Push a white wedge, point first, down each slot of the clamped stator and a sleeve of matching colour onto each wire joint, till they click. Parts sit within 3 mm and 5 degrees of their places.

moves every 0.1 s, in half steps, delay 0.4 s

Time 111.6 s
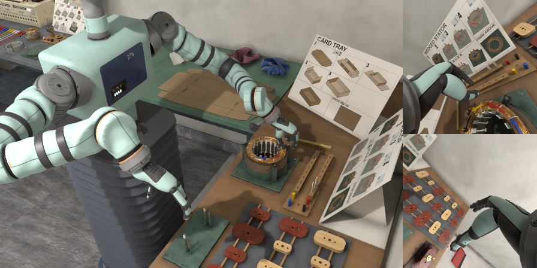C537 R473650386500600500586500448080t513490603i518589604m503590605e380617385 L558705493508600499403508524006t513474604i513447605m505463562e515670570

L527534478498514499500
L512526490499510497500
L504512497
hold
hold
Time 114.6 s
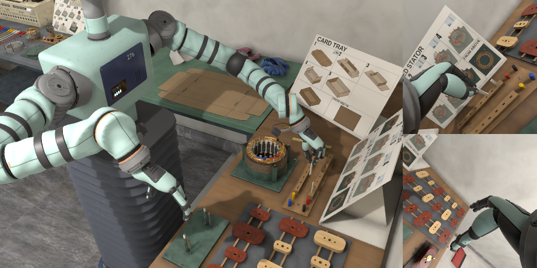C537 R473650386500600500586500448080t513490603i518589604m503590605e380616385 L575708480506600496424507565000t513468604i515457605m506463560e521661561

L459468540499562502500
L458470539499564502500
L456474538499564502500
L451478538501562503500
L450484537501562503500
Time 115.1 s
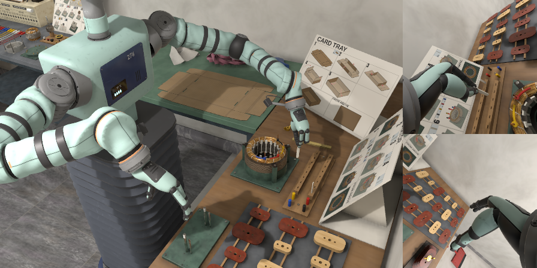C537 R473650386500600500586500448080t513490603i518589604m503590605e380617385 L565698490503600494473507596000t513468604i515457605m506463560e524652578

L449492534501562503500
L446502531501564503500
L446510526501564503500
L447522520501562503500
L451530513502562501500
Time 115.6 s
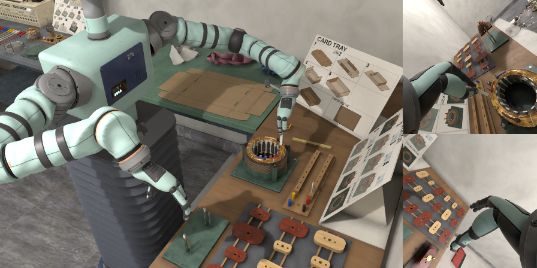C537 R473650386500600500586500448080t513490603i518589604m503590605e380617385 L552693500499600494532506595000t513468604i515457605m506463560e523649585

L459532506500562500500
L468532502499560502500
L478524500502548501500
L486514497502532501500t501497499i500503499m500500499
L492506498500516500500
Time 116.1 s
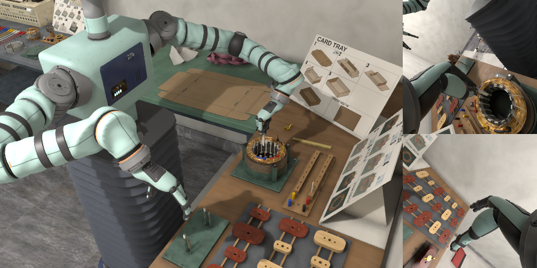C537 R473650386500600500586500448080t513490603i518589604m503590605e380617385 L538699506495600496580506560000t513468604i515457605m506463560e523652582

hold
L498498504
hold
hold
hold
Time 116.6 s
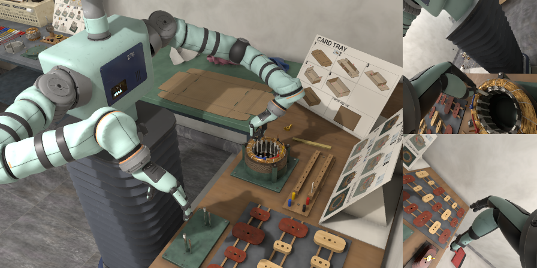C537 R473650386500600500586500448080t513490603i518589604m503590605e380616385 L534704505494600497595507532000t513468604i514456605m506463559e524654573

L497498501499500502500
L493496501499500506500
L490496502499500506500
L488500501498500504500
L488502501
L491504500
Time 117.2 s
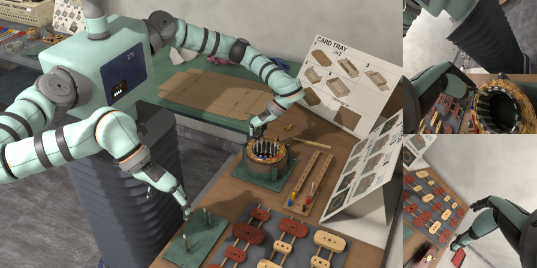C537 R473650386500600500586500448080t513490603i518589604m503590605e380617385 L533704505493600497595508532000t513468604i514456605m506463559e524654573

L494504499
L493504501
L495504502
L501506503
L504506502
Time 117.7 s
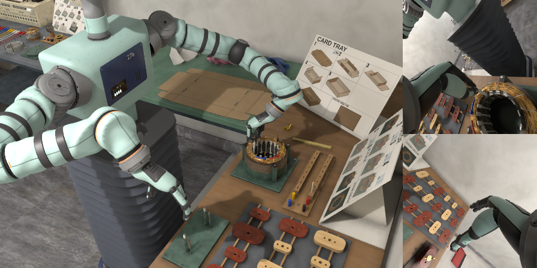C537 R473650386500600500586500448080t513490603i518589604m503590605e380616385 L531705505490599497594510532000t513468604i514456605m506463559e523655573

hold
hold
L498508504
L498522504t500499500i500501500
L499524502t500501500i500499500
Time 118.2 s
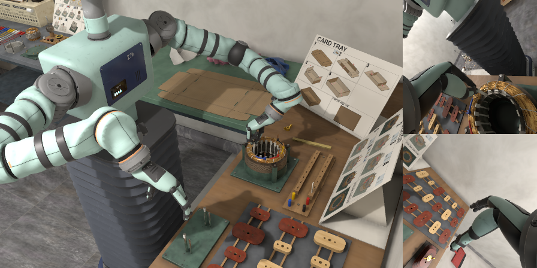C537 R473650386500600500586500448080t513490603i518589604m503590605e380617385 L531707505490599497594511532000t513468604i514456605m506463559e523656573

L500518500
L499510502t500502500i500498500
L499500502t500502500i500497500
L499490502t500504500i499496500
L499482502t500505500i499493500m500500502
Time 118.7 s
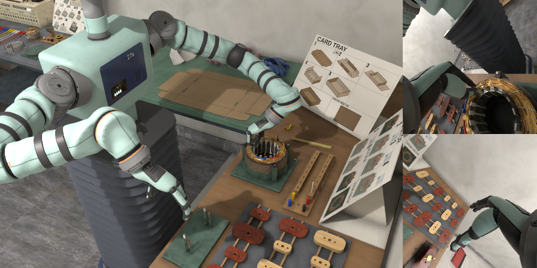C537 R473650386500600500586500448080t513490603i518589604m503590605e380617385 L531712505490599497594511532000t513469604i514456606m506463559e522659572

L504472502t500503500m500500503
L510466498500498500500t500502500m500500502
L523464489500488500500m500500502
L534468481500476500500
L540476475500460500500
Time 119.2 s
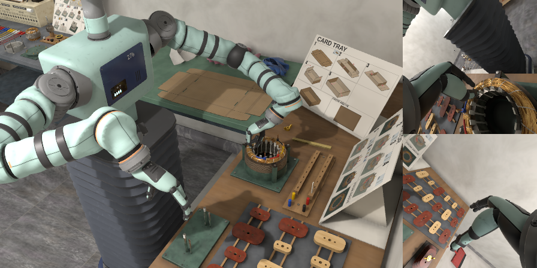C537 R473650386500600500586500448080t513490603i518589604m503590605e380616385 L531711505490599497594510532004t512473604i513450605m506463560e522659572

L541486472500444500500
L540492471501438498500
L541498469501438498500
L541502467500438500500
L540504466500438500500
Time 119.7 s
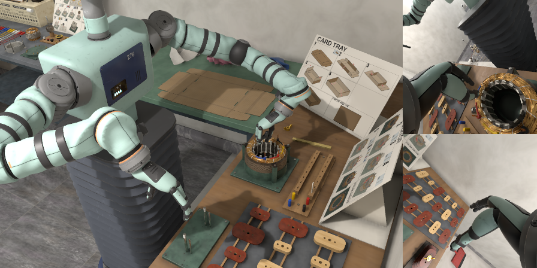C537 R473650386500600500586500448080t513490603i518589604m503590605e380617385 L540703500491599495584510554006t513474604i513447606m506463562e524654571

L540506466501438498500
L540510466499438497500
L537512467499438497500
L535512466501438498500
L536514465501438498500
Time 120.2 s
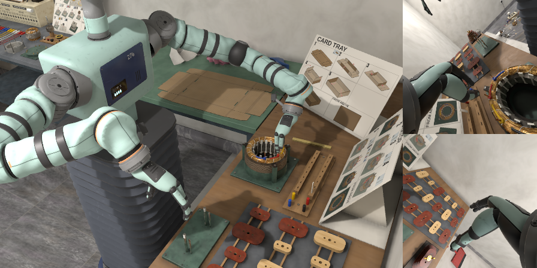C537 R473650386500600500586500448080t513490603i518589604m503590605e380616385 L552704490494600493539509592006t513474604i513447606m506463562e523656572

L536516465500438496500
L535518466500438496500
L534520468501438498500
L532520467501438498500
L530524468501436498500
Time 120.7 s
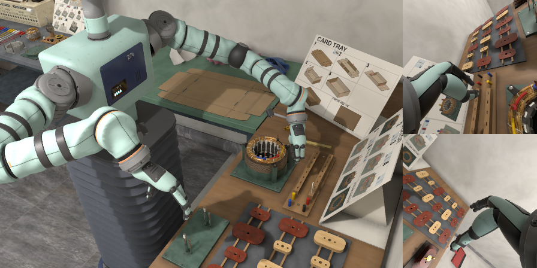C537 R473650386500600500586500448080t513490603i518589604m503590605e380616385 L563708480499600493481507598006t513474604i513447606m506463562e523657569

L525524472502436496500
L520522479500440496500
L511520488500452496500
L505514496502468496500
L500506500501484498500
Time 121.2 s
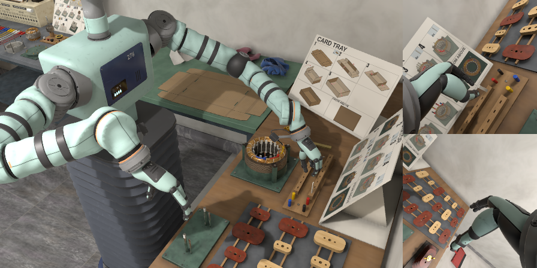C537 R473650386500600500586500448080t513490603i518589604m503590605e380616385 L573715471503600495429505570006t513474604i513447606m506463562e522660557

hold
hold
hold
L498508504t500496500i500506500
L498520504
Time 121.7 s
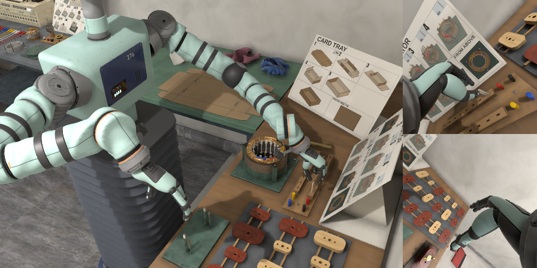C537 R473650386500600500586500448080t513490603i518589604m503590605e380616385 L575719469506600497411506545006t513474604i513447606m506463562e518664546

L498518504t500496500i501506500
L498510504t500496500i501507499
Lt500496500
Lt500496500
Lt500500499i500501500
Lt500498499i500502499m500500499
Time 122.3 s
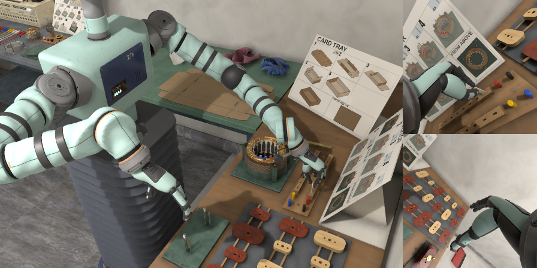C537 R473650386500600500586500448080t513490603i518589604m503590605e380616385 L575723469506600497411506545000t513471604i513453606m506463562e517665545

Lt500499499m500500498
L499496502t500497500i500503499
L499488502m500500498
L498478504
L498464504
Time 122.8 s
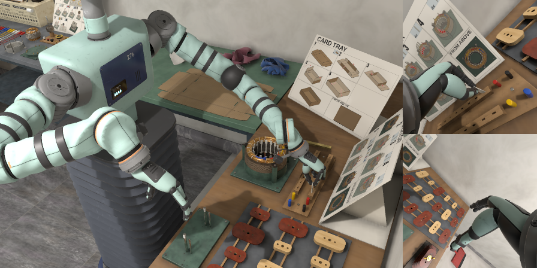C537 R473650386500600500586500448080t513490603i518589604m503590605e380616385 L575724469506600497411506545000t513469604i514456605m506463562e517665545

L497452505
L488442510500512500500
L479438519500526500500
L470442527500542500500
L462450535499558502500
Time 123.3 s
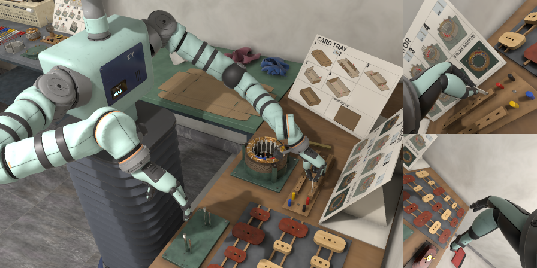C537 R473650386500600500586500448080t513490603i518589604m503590605e380616385 L575719469506600497411507545000t512468605i514456605m506463560e518664546

L455460540501564503500e517464576
L453466543501564503500
L450472544499566502500
L448478545499566502500
L447484547501566503500
